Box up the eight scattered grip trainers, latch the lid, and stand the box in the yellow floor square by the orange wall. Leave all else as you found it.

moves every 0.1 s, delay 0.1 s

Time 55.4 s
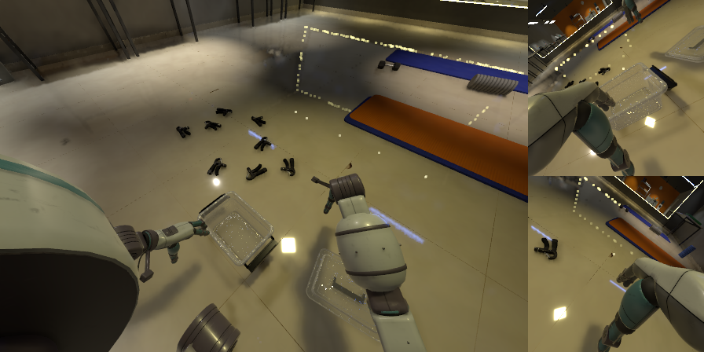C553 R571663354500600500561500579119t521486652i530630654m506630655e576629221 L425672302500600501439500421119t521513652i530370654m506370654e337568208 E538552

E373554
E391546
E425532
hold
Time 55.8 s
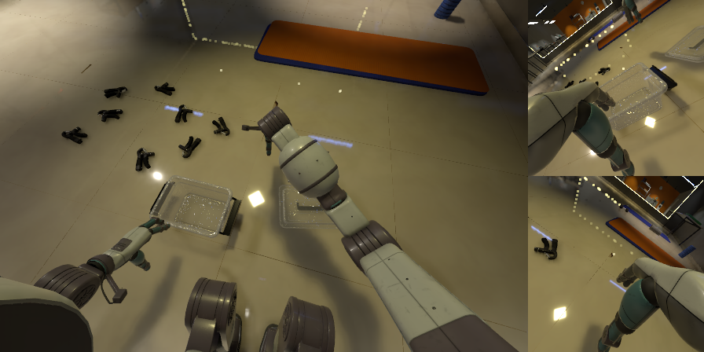C565 R501659377500600500514500599119t521486652i530630654m506630655e571626264 L400668260499600500486500401119t521513652i530370654m506370654e370564134 E508565

hold
hold
hold
hold
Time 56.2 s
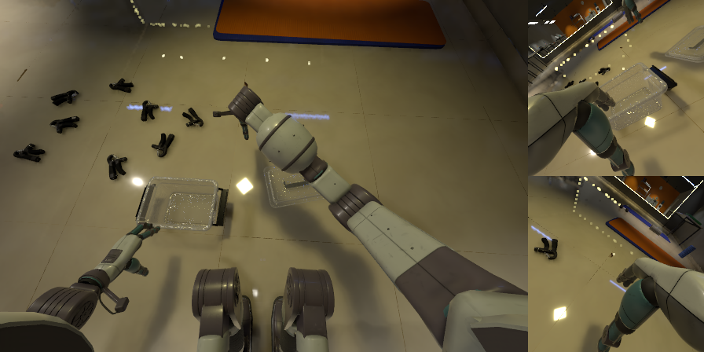C569 R481658377500600500500500600119t521486652i530630654m506630655e566625275 L398667247499600500500500400119t521513652i530370654m506370654e386563118 E500569

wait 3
B501503502
B502505504
B503508507
B504511509
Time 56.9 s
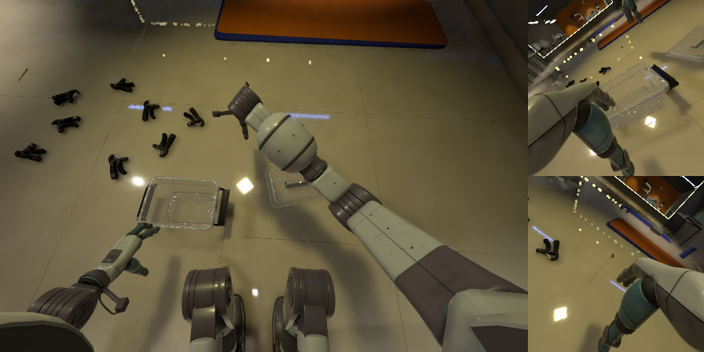C569 R481658377500600500500500600119t521486652i530630654m506630655e567625274 L398667246499600500500500400119t521513652i530370654m506370654e386563118 E500569

B505514511
B506516512
B507518514
B508521516
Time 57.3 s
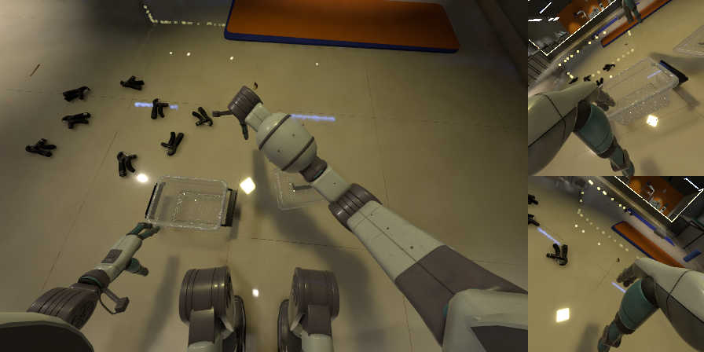C569 R481658377500600500500500600119t521486652i530630654m506630655e568625274 L398667247499600500500500400119t521513652i530370654m506370654e387563118 E500569

B509524518
B509526520
B510527522
B511529524
